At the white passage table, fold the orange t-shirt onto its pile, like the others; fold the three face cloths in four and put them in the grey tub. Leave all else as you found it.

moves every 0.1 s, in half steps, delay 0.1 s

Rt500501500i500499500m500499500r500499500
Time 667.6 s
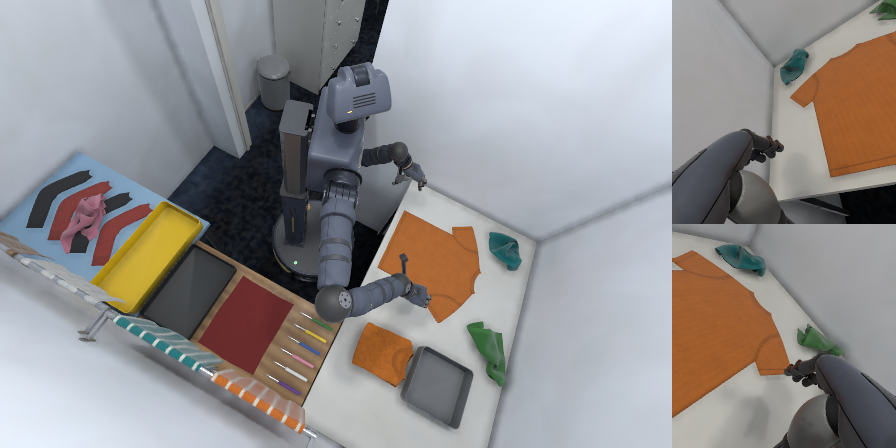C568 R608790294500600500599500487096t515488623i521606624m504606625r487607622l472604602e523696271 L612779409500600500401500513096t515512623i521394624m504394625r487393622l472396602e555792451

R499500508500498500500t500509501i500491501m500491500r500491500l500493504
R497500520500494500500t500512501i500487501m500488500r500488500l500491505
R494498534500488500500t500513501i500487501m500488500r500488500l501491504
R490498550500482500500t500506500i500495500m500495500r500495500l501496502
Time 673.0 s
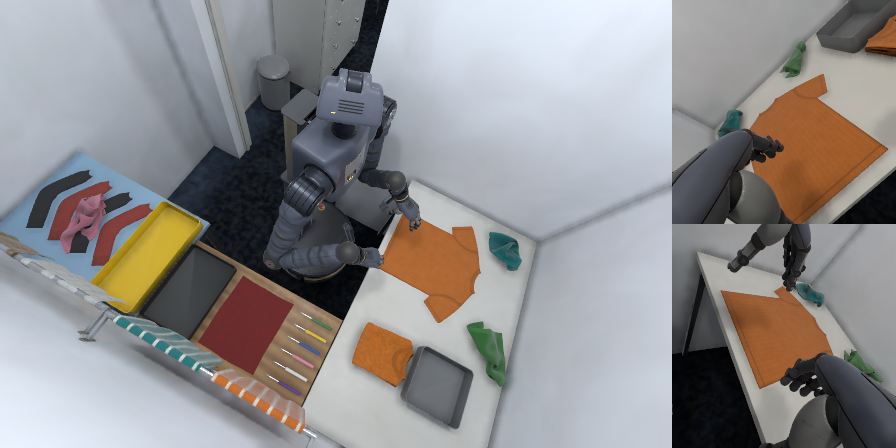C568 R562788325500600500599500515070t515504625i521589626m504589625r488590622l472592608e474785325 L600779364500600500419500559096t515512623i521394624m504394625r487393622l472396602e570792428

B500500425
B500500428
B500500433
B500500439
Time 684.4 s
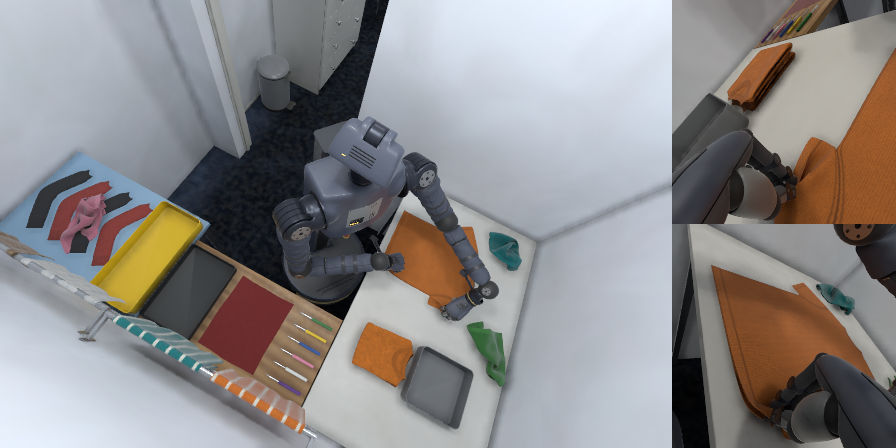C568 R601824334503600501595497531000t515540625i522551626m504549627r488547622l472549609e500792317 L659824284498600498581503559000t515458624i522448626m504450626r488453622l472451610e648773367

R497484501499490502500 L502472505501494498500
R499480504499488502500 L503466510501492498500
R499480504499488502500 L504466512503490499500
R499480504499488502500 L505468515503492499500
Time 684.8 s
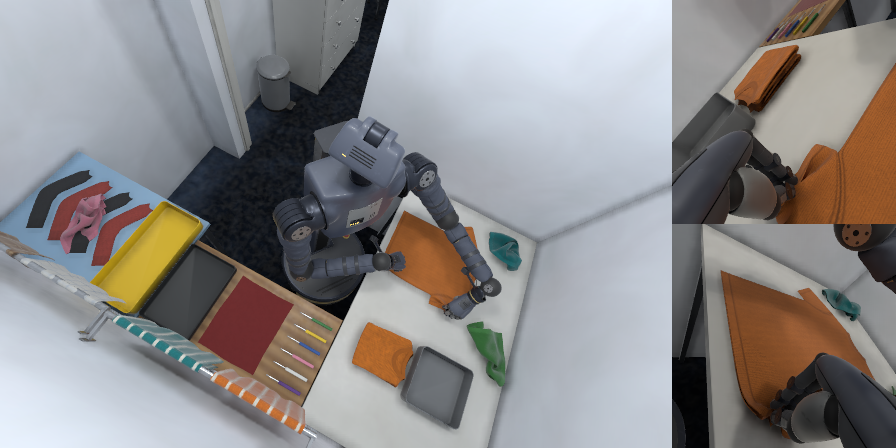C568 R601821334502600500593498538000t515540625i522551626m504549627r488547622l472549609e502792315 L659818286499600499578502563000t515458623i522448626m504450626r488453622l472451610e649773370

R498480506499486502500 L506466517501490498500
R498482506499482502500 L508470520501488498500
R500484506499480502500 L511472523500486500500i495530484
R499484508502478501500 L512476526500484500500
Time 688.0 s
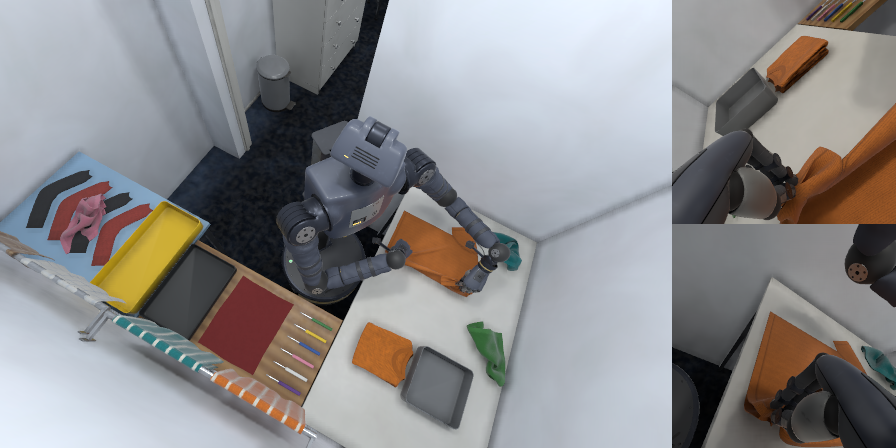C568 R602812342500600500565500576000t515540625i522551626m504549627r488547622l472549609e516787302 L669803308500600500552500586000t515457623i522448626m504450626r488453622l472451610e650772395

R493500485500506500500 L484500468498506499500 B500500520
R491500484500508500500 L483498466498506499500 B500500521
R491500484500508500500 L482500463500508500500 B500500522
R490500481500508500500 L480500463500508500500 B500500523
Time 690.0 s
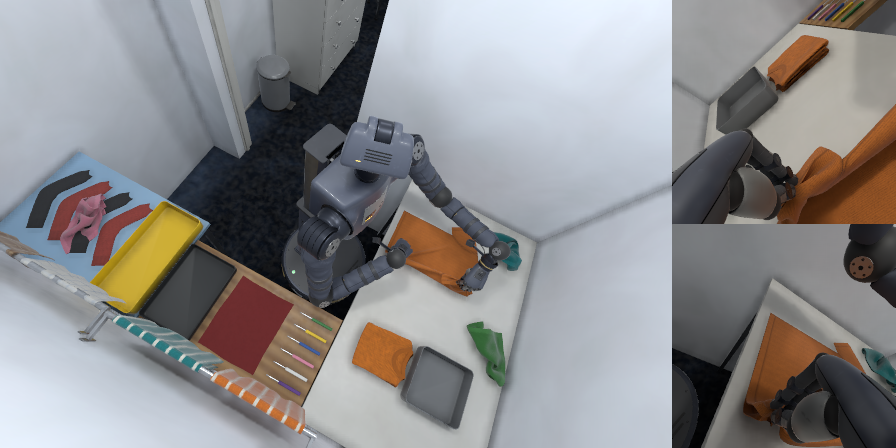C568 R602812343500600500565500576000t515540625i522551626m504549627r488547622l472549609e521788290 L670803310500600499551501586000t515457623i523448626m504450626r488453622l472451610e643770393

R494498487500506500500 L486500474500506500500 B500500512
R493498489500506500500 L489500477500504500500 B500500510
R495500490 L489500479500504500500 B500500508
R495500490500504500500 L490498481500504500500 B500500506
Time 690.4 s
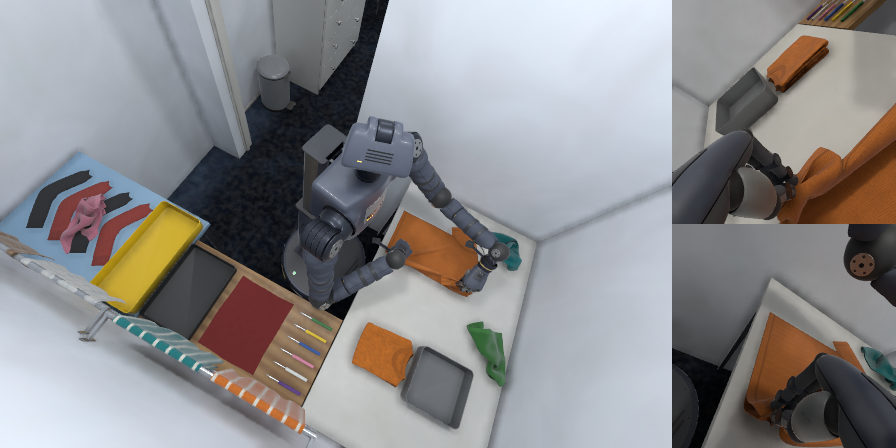C568 R602811342500600500565500576000t515540625i522551626m504549627r488547622l472549609e521788288 L669803308500600500551500586000t515457623i523448626m504450626r488453622l472451610e642769392

R496500492 L493498485500504500500 B500500504
R495500496500502500500 L494500487
R497500497500502500500 L495500492500502500500
R499500497 L496500494
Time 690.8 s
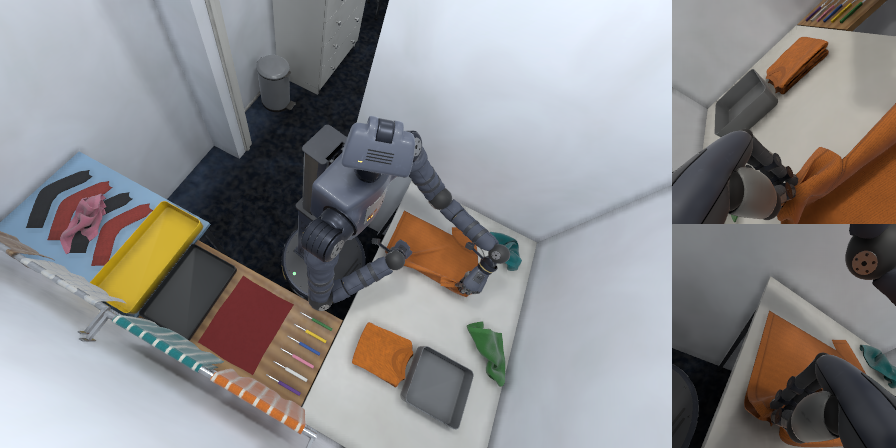C568 R601811342500600500566500575000t515540625i522551626m504549627r488547622l472549609e521788287 L668803307500600500552500585000t515457623i523448626m504450626r488453622l472451610e642768390

R499500497 L497500497
hold
hold
hold
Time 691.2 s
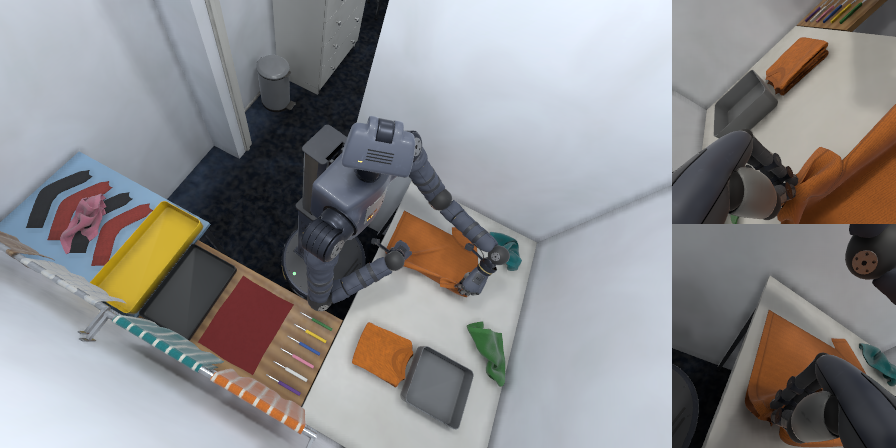C568 R601811341500600500567500575000t515540625i522551626m504549627r488547622l472549609e520788287 L668803306500600500553500585000t515457623i523448626m504450626r488453622l472451610e642768389

R501500503497500501500 L502500505497498501500
R502500507492500504500 L505500508495498502500
R504500512489500507500 L508500514492498505500
R505500515484500509500 L510502519489496507500
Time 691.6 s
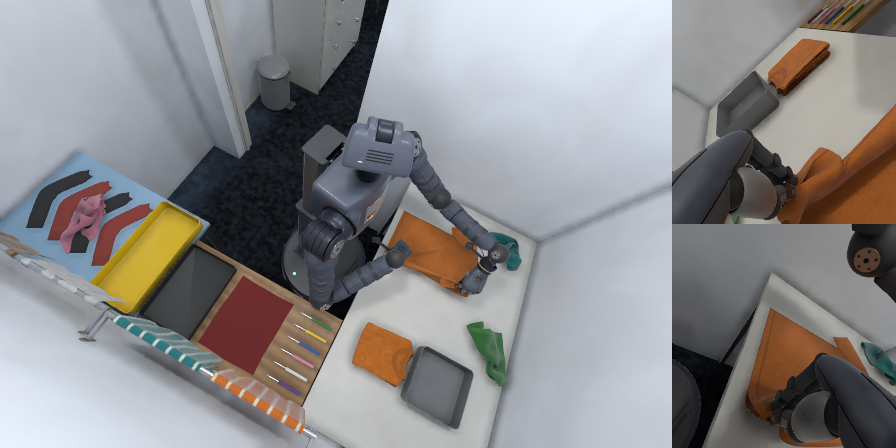C568 R601812342499600496567504574000t515540625i522551626m504549627r488547622l472549609e522788288 L668803307499600497552503585000t515457623i523448626m504450626r488453622l472451610e641769390

R506500517481498510500 L515504523486494508500
R506500519479498511500 L514506525486494510500
R506502519479500511500 L514506525486494510500
R506502519479500511500 L515510523486494510500
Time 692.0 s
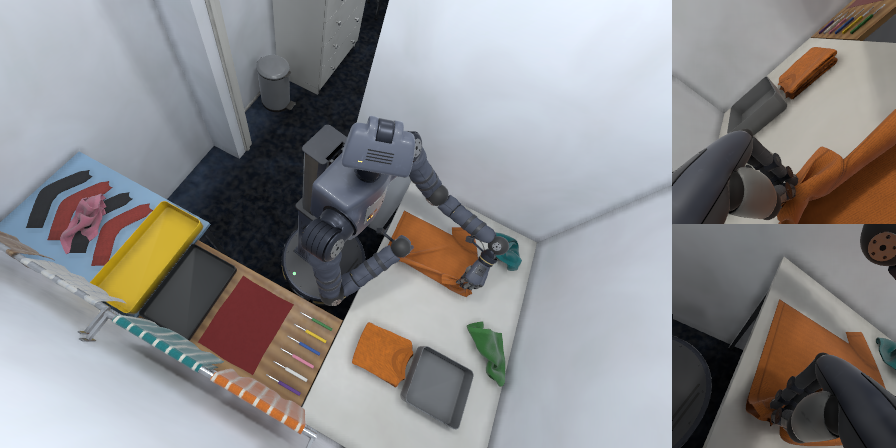C568 R602812345491598482565520573000t515541624i522551626m504549627r488547622l472549609e531788292 L671804311492599487548515586000t515457623i523448626m504450626r488453622l472451610e640771396

R506502519479500511500 L515510523484494509500
R506502517479498511500 L515510523484492509500
R505504517479498511500 L515512523486492510500
R505506517479500511500i496472485 L515516523486494510500
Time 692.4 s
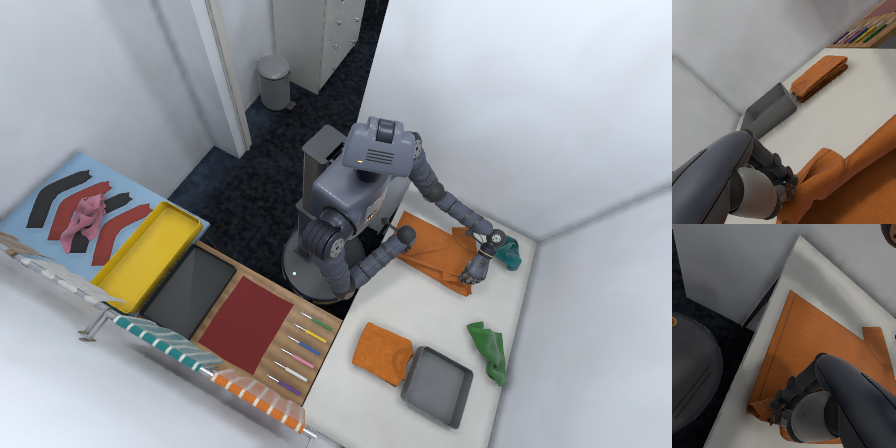C568 R604812348483592466562537569000t515541624i522551626m504550627r488547622l472549609e542787298 L674806316487596474542529586000t515457623i523448626m504450626r488453622l472451610e638774401

R507508515481498510500e544486519 L514520525486492510500
R505510515483498511500e547480507 L517524523488492510500
R503512514486498510500e543480505 L516528521490492509500t507458473
R504514512486498508500e535484509 L515530518490492509500
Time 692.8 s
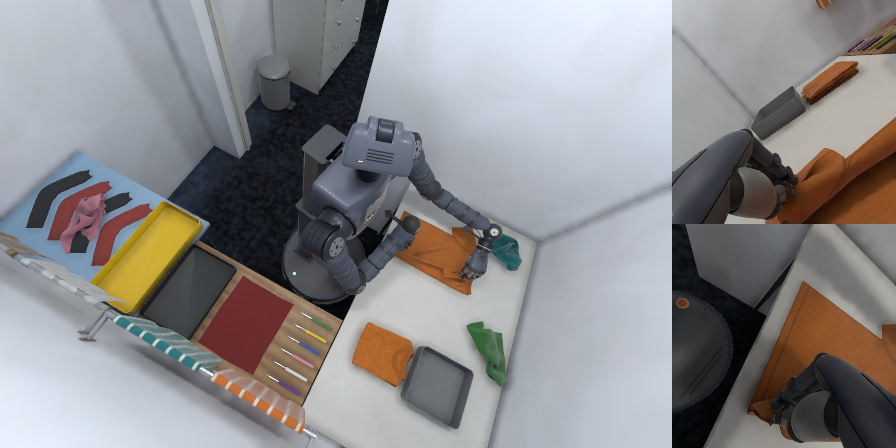C568 R604814351476585453558552563000t515541624i522552626m504550627r488547622l472549609e552784302 L678811321481591464534541585000t515457623i523448626m504449627r488453622l472451610e636776404

R504514512486498508500e532486512 L513532517490492509500
R505514510488498508500e530486511 L511530517491494507500
R504512508489498507500e524486509 L510528514493494506500
R502512505492500505500e521486506 L508526512493494506500
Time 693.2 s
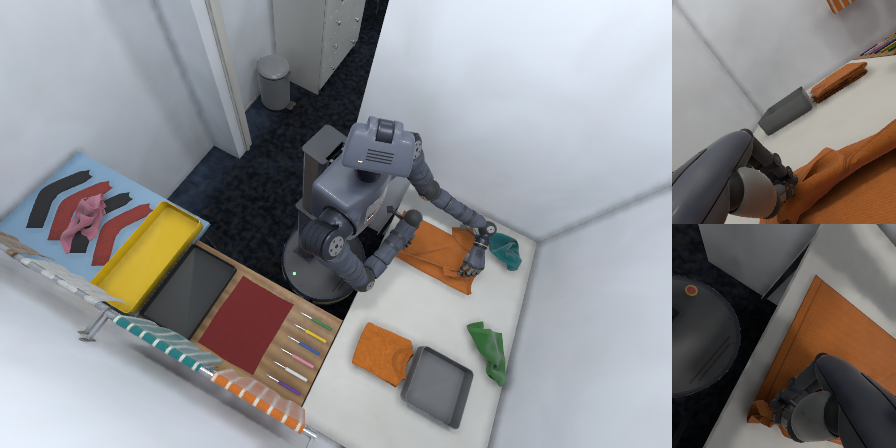C568 R605817353471578444554561558000t515541624i522552626m504550627r488547622l472549609e560781304 L680817324477587456527549583000t515457623i523448626m504449627r488453622l472451610e635777404

R500510504494500504500e518488502 L505520508494496504500
R499506502495500502500e515490499 L504512506497498503500
R499502502 L504506501
L502502501
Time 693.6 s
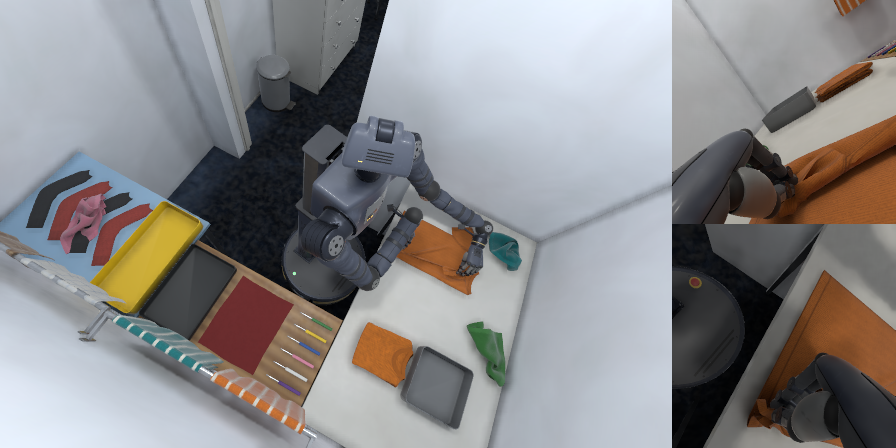C568 R606819354470574440552566555000t515542624i522552626m504550627r488547622l472549609e564778305 L681821326476585453523552582000t515456623i523448626m504449627r488453622l472451610e635777404

hold
hold
R501500503e505496498
R502502505e511492498
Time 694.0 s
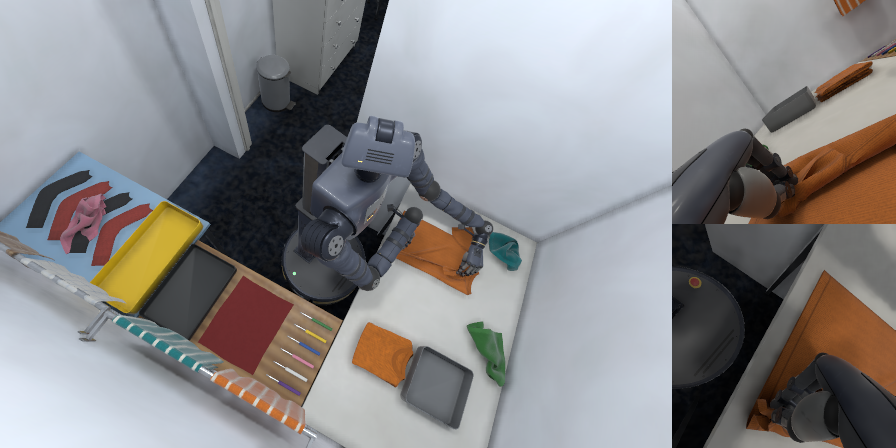C568 R606819354470574440552565555000t515542624i522552626m504550627r488547622l472549609e564778305 L682821326476585453523552582000t515456623i523448626m504449627r488453622l472451610e635777403

R503504510e513490499
R504504512e515490501
R506504513e514490503
R504504512e514490503
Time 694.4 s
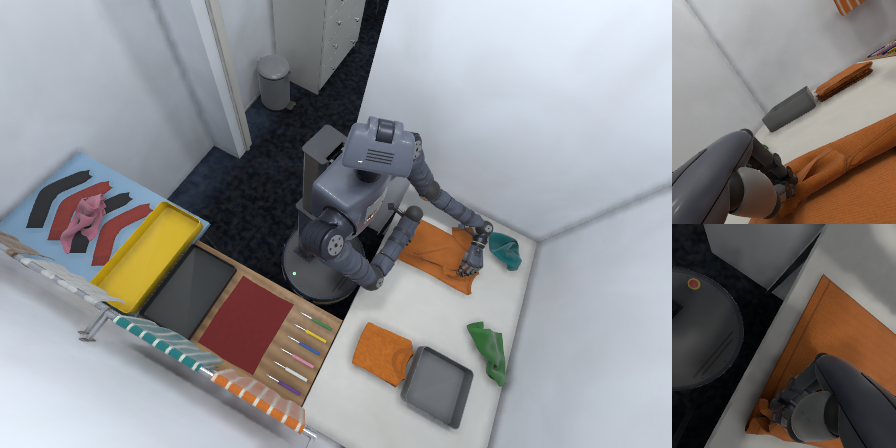C568 R607819356470574440552566555000t515542624i522552626m504550627r488547622l472549609e567776305 L682821326476585453523552582000t515456623i523448626m504449627r488453622l472451610e635777403

R503502510e513488500
R502502507e511490500
Re506494500
hold
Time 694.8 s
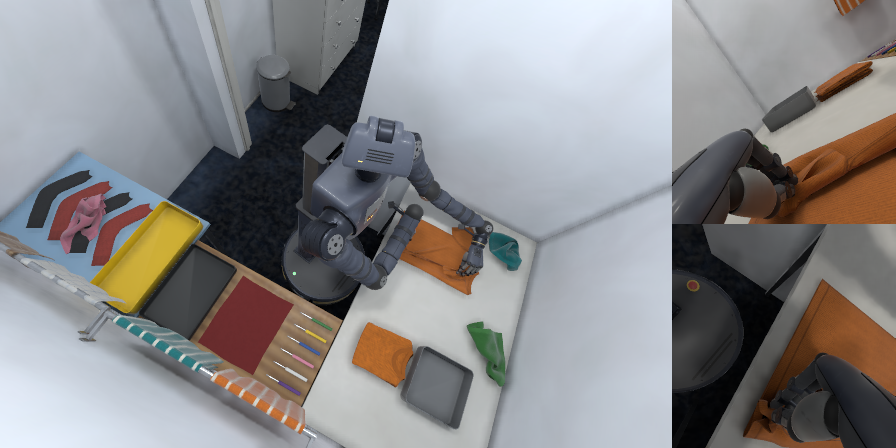C568 R607820358470574440552566555000t515542624i522552626m504550627r488547622l472549609e570774305 L682821326476585453523552582000t515456623i523448626m504449627r488453622l472451610e635777403

R500500500
hold
Rt507544472m501484490l500501500 Lt507459474i495529484
R501500503t505532482i498482491m501492493r499506500l499505501 Lt505471484i497519491m500509494r499494500l499495500
R501498503t502505496i499501498m500509499r499518502l499513501 L501500503t502498497i498498499m499493498r500489500l498485501
R500498504t500485500i500515500m500517499r500518500l500519500 L502498505t501518501i499486499m500485499r500481500l499477500
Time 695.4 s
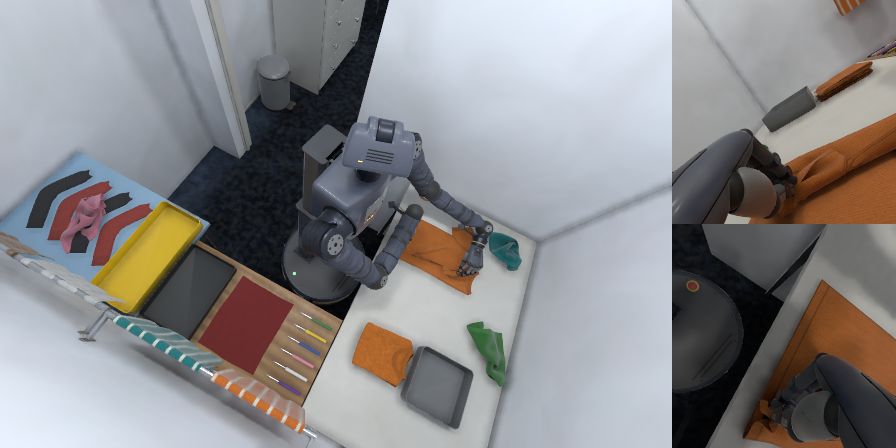C568 R607820358470574440552566555000t515543624i520553626m505552626r487550622l471552610e570773306 L682821326476585453523552582000t514456623i521447626m503448627r487450622l472448610e635777403

R502498505t501480501i501516499m500515499r501511499e511490498 L502498505t502522502i500483500m501485499r501487500l501484500
R502498505t500480501i500515499m500513499r501508498l501507499e517486495 L502500505t501521502i500485499m501487500r500490500l502493499
R503498503t500492501i500506500m500505500l501505500e515486495 Lt500508501i500494500m500494500r500494500l501498499
R501498503i500501500r500504500e512488496 L501498503t500501500i500500499m500498500
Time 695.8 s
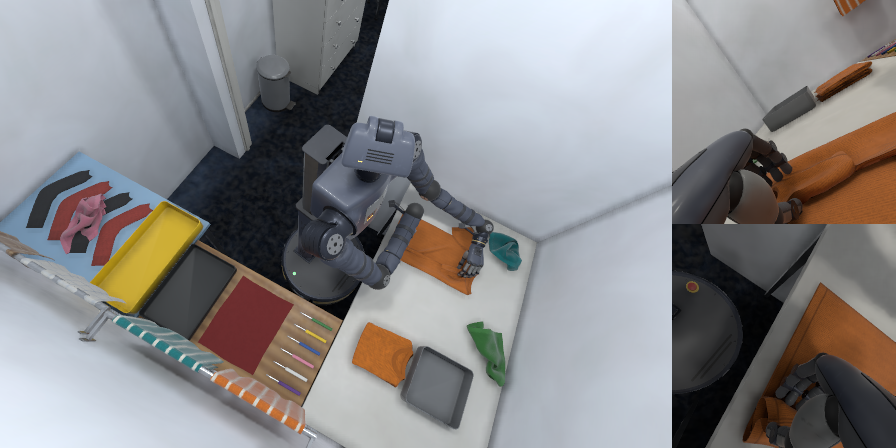C568 R608820359470574440552565555031t515524624i521570625m504570625r488567621l472568609e572772305 L682821327476585453523552582032t515477624i521430625m504431625r488433622l472429610e635777404

R500498504t500501500e511488498 L501498503i500501500
R502498505i500499500m500499500e511488498 L502498505
Rt500501500i500499500e511488498
L501500503
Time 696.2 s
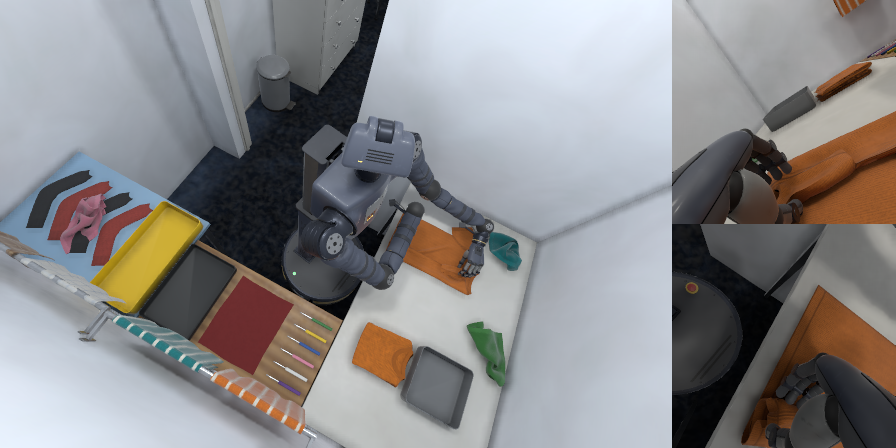C568 R608819360470574440552565555031t515524624i521570625m504570625r488570621l473572610e575769305 L683821328476585453523552582031t515476624i521430625m504430625r487430622l472428609e636776404

R500500500
hold
hold
Rt500495500i500505500m500505500r500505500l500505500 L502496505t500504500i500495500m500496500r500495500l500495500
R502498501 L504494508
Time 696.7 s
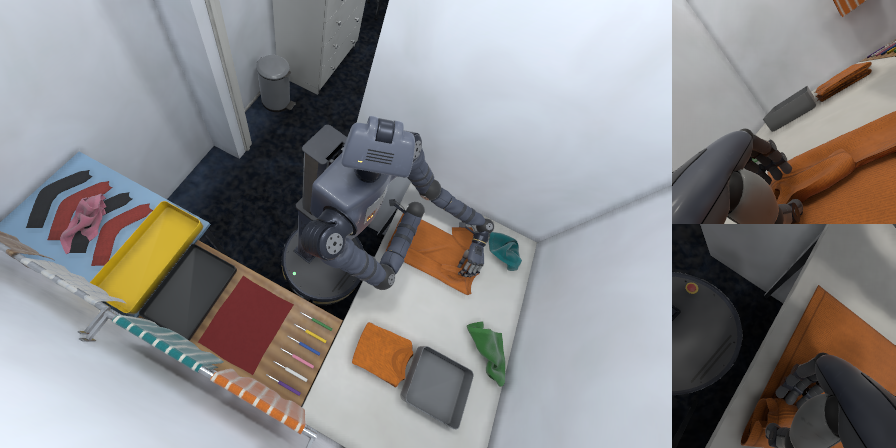C568 R608819360470574440552566555030t515524624i521570625m504569625r488570622l473572610e575768305 L683821328476585453523552582031t515476624i521430625m504430625r487430622l472428609e636776405

L502496505
Li500499500
hold
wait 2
R499496502505500498500t500498500i500502500m500502500r500502500l500502500 L501496503503500499500t500503500i500498500m500498500r500498500l500498500
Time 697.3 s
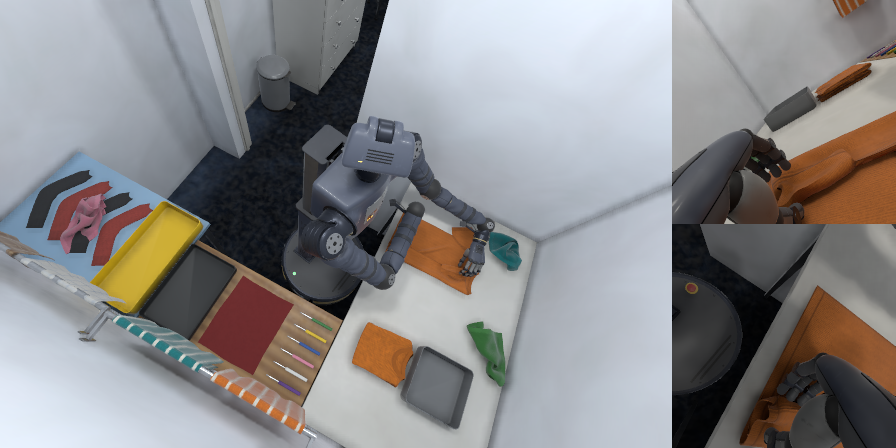C568 R609819360470574440552566555040t515520624i521574625m504574625r488575622l472576610e576768305 L683820329476585453523552582039t515480624i521426625m504426625r487425622l472424609e636776405

R499492502508502495500 L502490505505500498500
R500488500514504490500 L502486507508498496500m500498500
R498482499518506485500 L499482508510498495500
R499476497521508482500 L495476507512498496500
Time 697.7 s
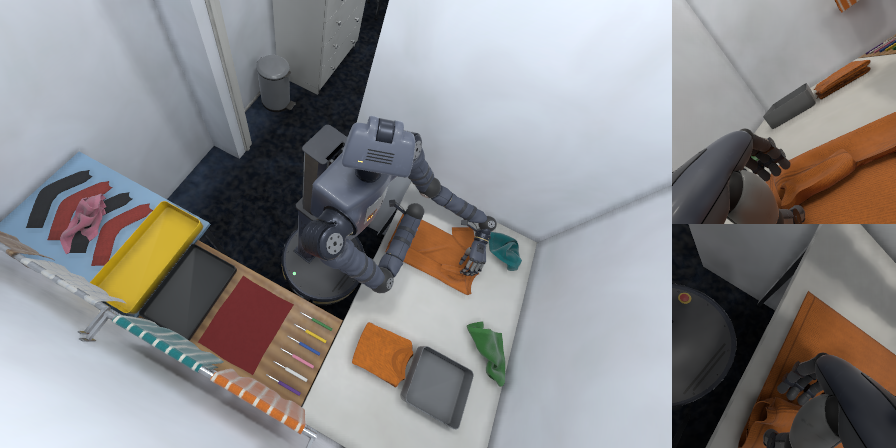C568 R609817361473581447556558559043t515518624i521576625m504576625r488577622l472578610e574769302 L684818331478587457523548585044t515483624i521424625m504424625r487423622l472422609e636776407

R500472496526508482500 L494470504515496495500
R498470493525510484500 L492470504515496493500
R498472489521514482500 L487470501515498493500
R491476471519520484500 L474474501515498493500
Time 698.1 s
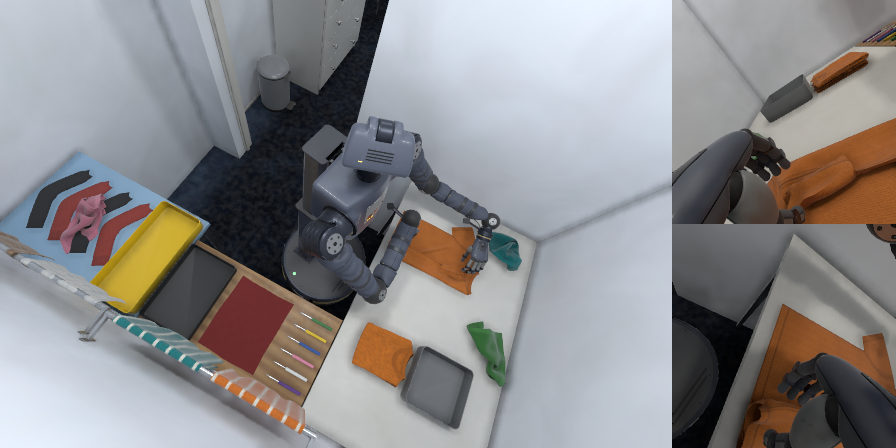C568 R609811360481592465568538563043t515518624i521576625m504576625r488577622l472578610e568771292 L683812332483593466523537590044t515483624i521424625m504424625r487423622l472422609e635777412

R485478450516524487500 L460478500515498493500
R478480432512524490500 L449480498515498493500
R475484423510522491500 L445482499513498494500
R477486419507518492500 L443486498510498495500
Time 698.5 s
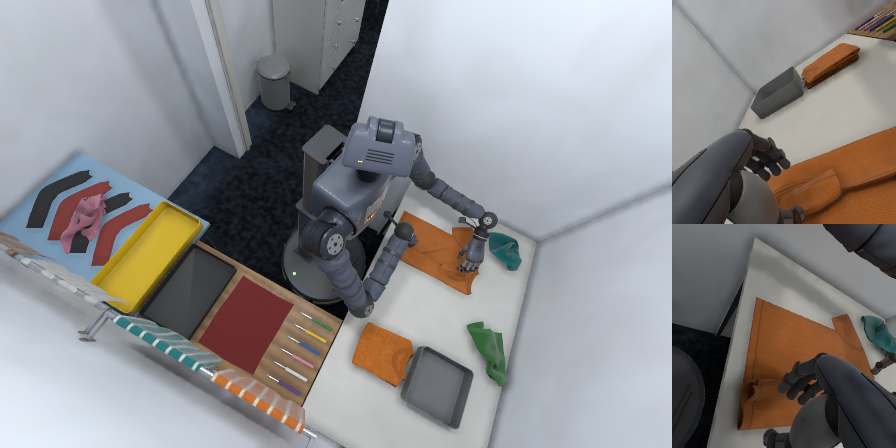C568 R606807349486597479581523554043t515518624i521576625m504576625r488577622l472578610e556773280 L674807332489597477523524594044t515483624i521424625m504424625r487423622l472422609e632778418

R476486421507516492500e429482431 L445488499510498495500
R474486420507514494500 L445488499510500497500
R474488420507514494500 L443488498508500496500
R474488420507512494500 L443488498508498496500
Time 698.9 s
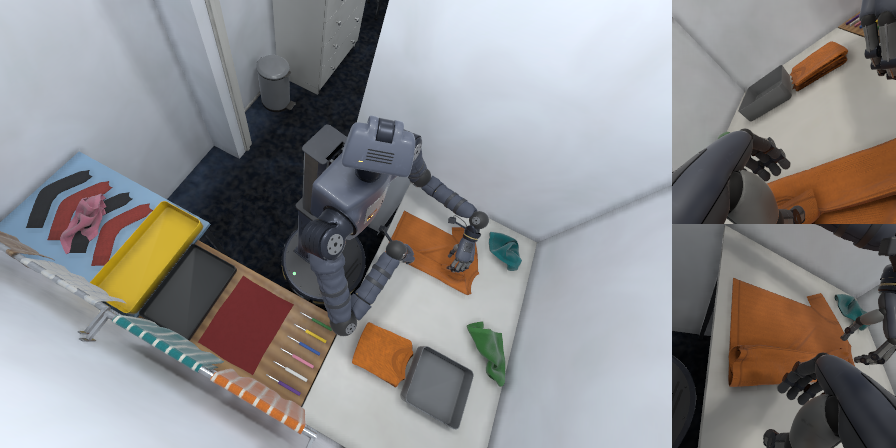C568 R600804331490599486588515544043t515518624i521576625m504576625r488577622l472578610e540770265 L661804332493599485523517596044t515483624i521424625m504424625r487423622l472422609e628780422

R474488420507512494500 L443488498508498496500
R474488420506512496500 L445490499508500496500
R477490419506512496500 L445490499507500498500
R476490421506512496500 L445490499507500498500
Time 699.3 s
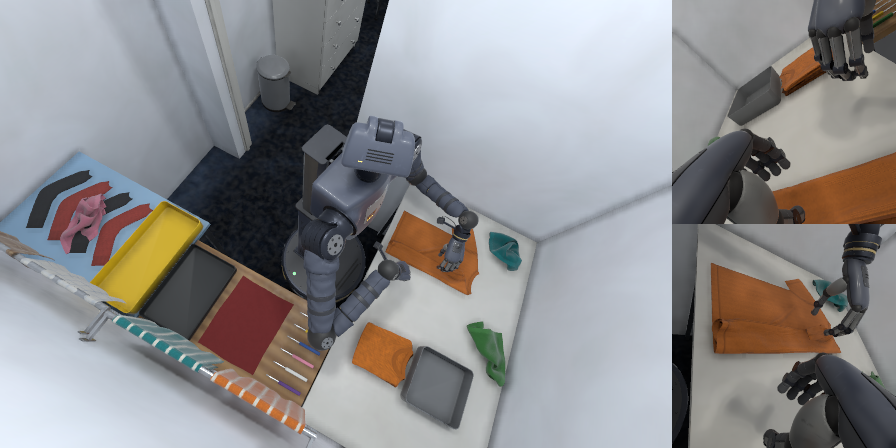C568 R595801314493599492593509537043t515518624i521576625m504576625r488577622l472578610e521763254 L649802332496599491522510597044t515483624i521424625m504424625r487423622l472422609e624782425

R474488420506512496500 L443490498508500496500
R474488420505510493500 L444490496508498496500
R475490423505510493500 L446490497507498498500
R477490430506510496500 L449490498505500498500e484510490
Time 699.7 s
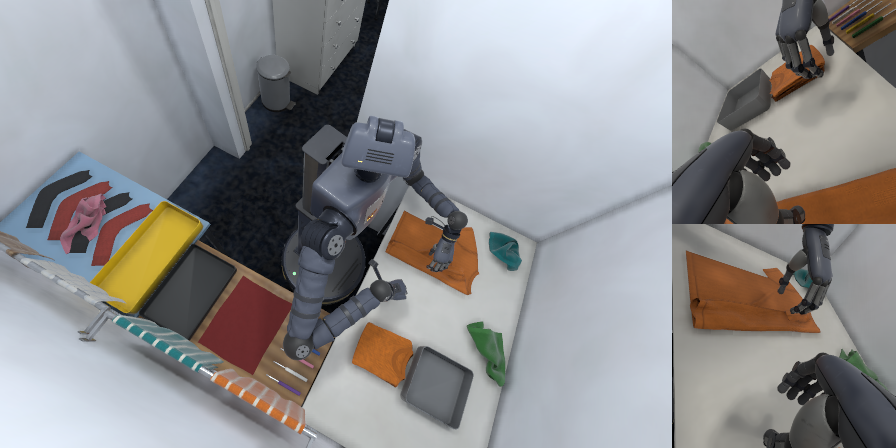C568 R590799296498600497596503529043t515518624i521576625m504576625r488577622l472578610e502751247 L637800332498600496521504598044t515483624i521424625m504424625r487423622l472422609e622783425

R480492437505510498500 L458492499505500498500e484510490
R486494452503506499500 L468494499
R490496469501504498500 L479496499503500499500
R497498484 L489498500
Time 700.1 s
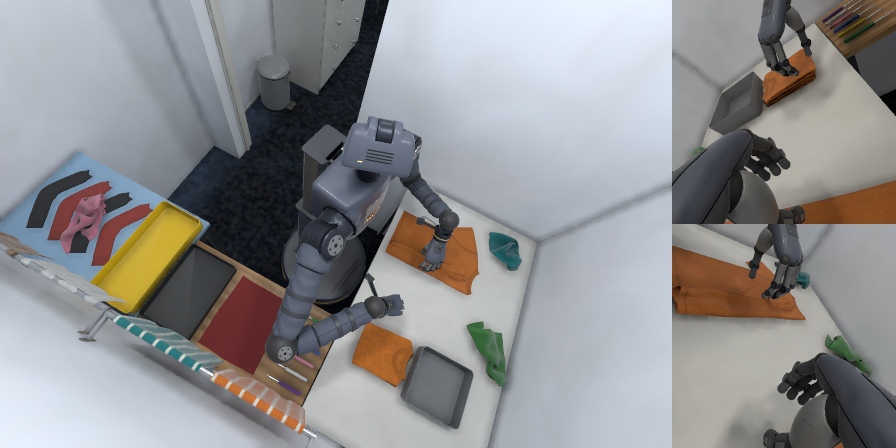C568 R586797284499600500597501523043t515518624i521576625m504576625r488577622l472578610e491740245 L628798332500600499521501598044t515483624i521424625m504424625r487423622l472422609e619785423

R500500496
hold
hold
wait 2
L500500500e476514485
